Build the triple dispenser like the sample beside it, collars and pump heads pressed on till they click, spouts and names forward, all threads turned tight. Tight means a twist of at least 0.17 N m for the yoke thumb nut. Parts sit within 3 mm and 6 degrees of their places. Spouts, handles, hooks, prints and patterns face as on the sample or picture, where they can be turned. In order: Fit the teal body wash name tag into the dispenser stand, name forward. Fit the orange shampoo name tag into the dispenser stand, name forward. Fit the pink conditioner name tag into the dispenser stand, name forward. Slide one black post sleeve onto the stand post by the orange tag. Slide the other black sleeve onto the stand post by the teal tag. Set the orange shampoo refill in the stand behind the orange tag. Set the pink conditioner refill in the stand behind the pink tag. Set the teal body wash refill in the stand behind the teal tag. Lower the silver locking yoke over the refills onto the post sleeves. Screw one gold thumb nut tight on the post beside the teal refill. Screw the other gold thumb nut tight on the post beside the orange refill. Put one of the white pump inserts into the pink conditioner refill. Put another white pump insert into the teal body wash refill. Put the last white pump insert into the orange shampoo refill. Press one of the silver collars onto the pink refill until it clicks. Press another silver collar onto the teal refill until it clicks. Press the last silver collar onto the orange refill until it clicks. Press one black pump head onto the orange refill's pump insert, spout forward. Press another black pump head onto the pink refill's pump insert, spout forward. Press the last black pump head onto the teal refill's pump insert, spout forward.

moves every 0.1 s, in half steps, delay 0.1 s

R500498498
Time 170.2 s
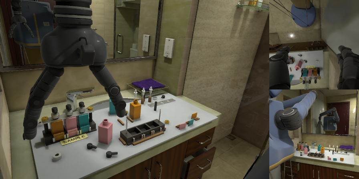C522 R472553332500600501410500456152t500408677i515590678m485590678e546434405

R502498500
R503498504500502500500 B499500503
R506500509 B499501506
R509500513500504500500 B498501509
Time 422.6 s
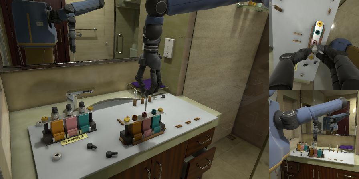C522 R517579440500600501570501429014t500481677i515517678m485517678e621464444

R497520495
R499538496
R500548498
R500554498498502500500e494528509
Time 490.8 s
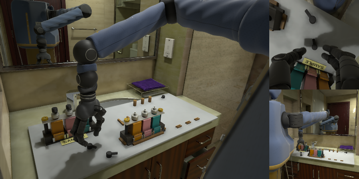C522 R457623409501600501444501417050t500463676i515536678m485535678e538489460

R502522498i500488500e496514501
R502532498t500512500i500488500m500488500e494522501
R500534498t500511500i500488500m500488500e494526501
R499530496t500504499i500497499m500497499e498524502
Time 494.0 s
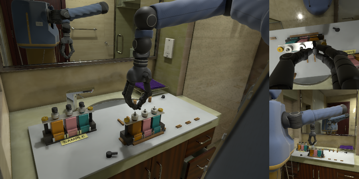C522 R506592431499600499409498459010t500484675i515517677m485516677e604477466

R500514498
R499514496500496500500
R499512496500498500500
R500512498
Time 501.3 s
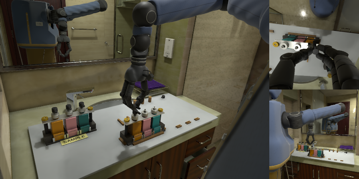C522 R508588428499600499416498446010t500485675i515518677m485517677e609474465

R557510558502528500500
R533520534502518498500
R513522512502510498500
R500514500
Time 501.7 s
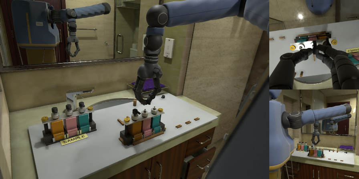C522 R518591439499600499408498462010t500485675i515518677m485517677e620478464

hold
hold
hold
R502504498500498500500
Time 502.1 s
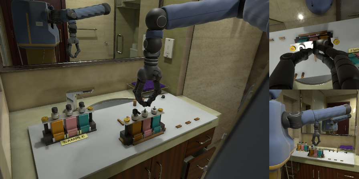C522 R518592439499600499407499463010t500485675i515518677m485517677e619479464

R500510498
R500514498500496498500
R500512498500494498500
R502512498
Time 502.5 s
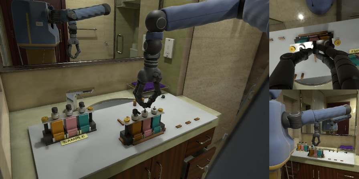C522 R518595439500600499408499461010t500485675i515518677m485517677e618480465

R501512496
R501514496t500523489i500479491
R500514498
R500516498
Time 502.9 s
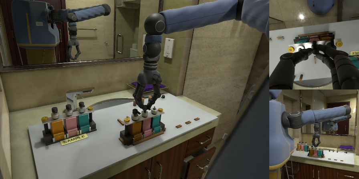C522 R518597439500600499409499459010t500484675i515518677m485516677e618481465

R502516498
R502516498t500525488i500478491m500478491
Rt500526486i500479491m500479491
hold
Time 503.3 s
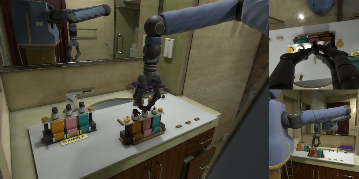C522 R518599439500600499409499459010t500485675i515517677m485516677e618482465

hold
R502500498t500527486i500478491m500478491
R501492496e506496499
R499492496e504496499
R499492496500500500500e506498499
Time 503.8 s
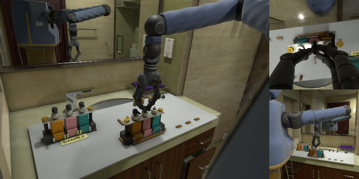C522 R518598440500600499409499459010t500485675i515518677m485516677e618481465

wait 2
R499494496t500520491i500483493m500483493
R499496496t500507497i500494498m500494498
Rt500499500i500501500m500501500
Rt500498500i500502500m500502500
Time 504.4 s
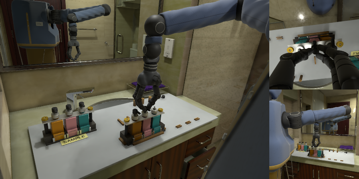C522 R518598439500600499409499459012t500484675i515518678m485517678e618481465

R502498498t500498500i500503500m500503500
Rt500498500i500503500m500503500
hold
hold
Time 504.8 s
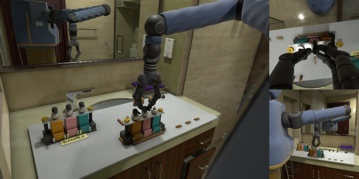C522 R518598440500600499409499459018t500481675i515522678m485520678e618481465

hold
R499480496t500491500i500509500m500509500
R500460498t500483501i500518500m500519500
R503450505500492500500i500515500m500517500
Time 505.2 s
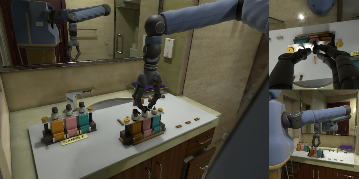C522 R518596440499600499409499459028t500476676i515527678m485525678e619480464

R510456520500482500500t500490501i500507500m500509500
R521478553500470500500m500501500e539502490
R531504582500460500500e547516490
R537522601502450500500t500499500i500499500e543520491
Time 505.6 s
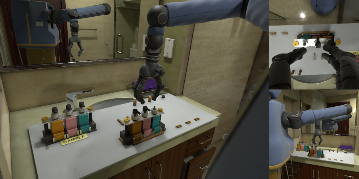C522 R521590447500600498416499445052t500463677i515537678m485537678e626480463

R540528606502444500500
R542530606502438502500
R541530604504434501500
R541530602504432501500e524518495
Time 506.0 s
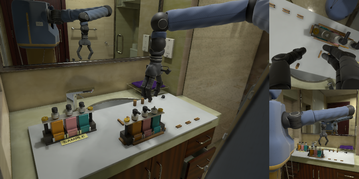C522 R529596470500600497446497416052t500462677i515537678m485537678e634485461

R539530600504432501500e512510498
R539530602504432501500e506508499
R539530600504430501500e500506500
R539530602504428501500
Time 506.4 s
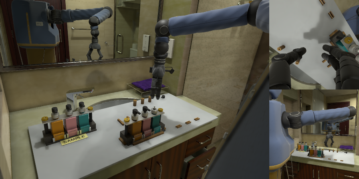C522 R537603492500600497493497400052t500462677i515537678m485537678e636486461

R539528602504430501500
R539528604504430501500
R541530604504430499500e468504513
R540530606506430499500e458500515
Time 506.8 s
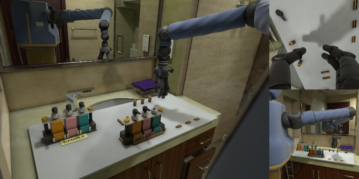C522 R546610514500600497543498410052t500462677i515537678m485537678e632487462

R540530606504432501500e452502516
R540532606504436501500e444508517
R542530608504442501500e436512519
R537526601504450499500e440530518
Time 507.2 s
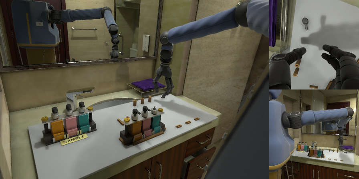C522 R554617537500600498580498440052t500462677i515537678m485537678e622487465

R534522589504458499500e447552519
R526518566504470499500e460554514
R517512542504482499500e473546509
R506504519
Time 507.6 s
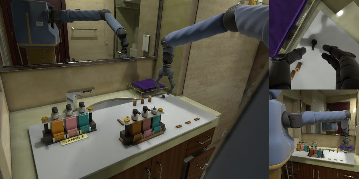C522 R561622554501600498593499463052t500462677i515537678m485537678e614496468

R501496504502498500500
hold
hold
R501512496t500502500i500499500m500499500e491526504
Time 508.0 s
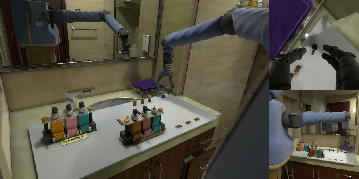C522 R561623556501600499594499465052t500462677i515537678m485537678e614497468

R501526496t500510500i500490500m500490500e493540506
R502534498t500512500i500488500m500488500
R498532498t500512500i500488500m500488500
R497526496502500502500t500512500i500488500m500488500
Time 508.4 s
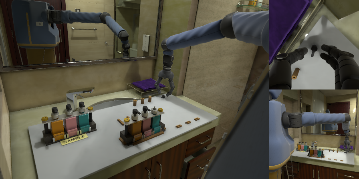C522 R561629556501600499594499465033t500472677i515528678m485528678e613503468

R499514496502500502500t500504500i500493500m500493500
R503506495t500508497i500494498m500494498
Rt500504500i500497500m500497500
Rt500507498i500495499m500495499
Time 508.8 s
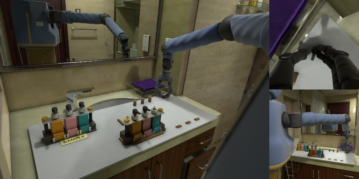C522 R561633556501600500594499465015t500481676i515519677m485519677e614504468

Rt500517493i500487495m500487495
R499494494t500527486i500478490m500478490
R495482487500498500500m500478490
R492466471500496500500t500526486i500478491m500477490
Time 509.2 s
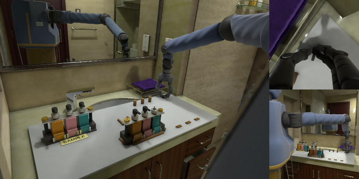C522 R561632556501600500594499465011t500484675i515517677m485517677e615503468

R483454438500488500500
R475450407500478500500
R468450390500472500500t500526486
R465454387500468500500e548478484
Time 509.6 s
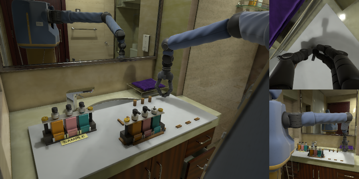C522 R557624542501600501597500476010t500484675i515516677m485517677e628498465

R464458385498466498500
R466458382498464498500
R464456381498460498500
R466458382498460498500
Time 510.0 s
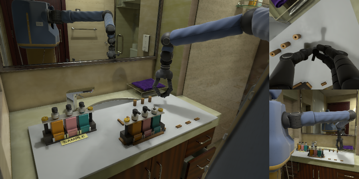C522 R550615518501600502600499501010t500484675i515516677m485517677e638495461

R464456383498458498500e517486493
R466458382498458498500e509486494
R464456385498458498500e504486497
R466458382498460498500e500490500
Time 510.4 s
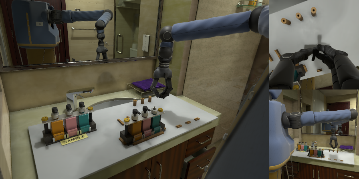C522 R543606494501600503595498531010t500484675i515516677m485517677e641492460

R464458381496460499500e490484502
R464458381496462499500e482482504
R464458383498464498500e475482505
R466458384498466498500e473480508
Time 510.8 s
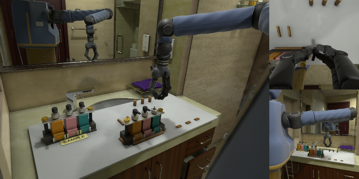C522 R536598470501600503583497556010t500484675i515516677m485517677e638488460

R468466390498472498500e467478509
R470474402498478498500e463468508
R480492431498484498500e468472504
R488504460496490499500e480480502
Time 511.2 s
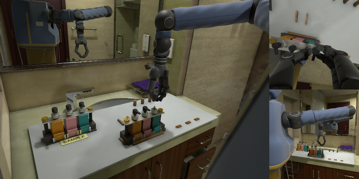C522 R530592449502600504570496571010t500484675i515516677m485517677e631481462

hold
R499500494
hold
Rt500525487i500477490m500477490
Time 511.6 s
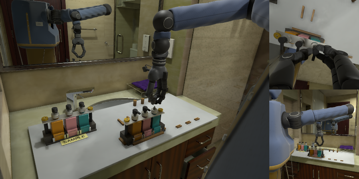C522 R529593446502600502568497573010t500484675i515516677m485517677e629480462

R499498496
hold
hold
R498498498
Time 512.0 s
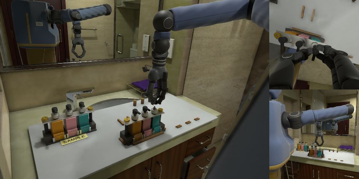C522 R529593446502600502568497573010t500484675i515516677m485517677e629480462

hold
hold
hold
R501502496502502500500
R501508496502506500500
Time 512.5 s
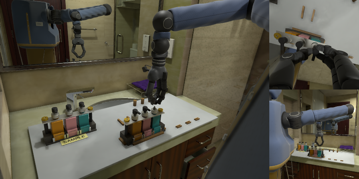C522 R529594446502600502569497572010t500484675i515516677m485517677e629480462

R499512496500508500500
R500514498500508502500
R500514498
R501512496
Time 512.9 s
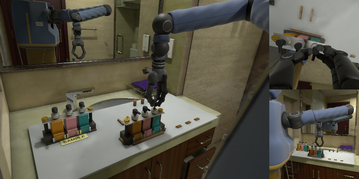C522 R529597447502600502572497569010t500484675i515516677m485517677e628482462

R501510496
R502514498
R502518498
R502518498
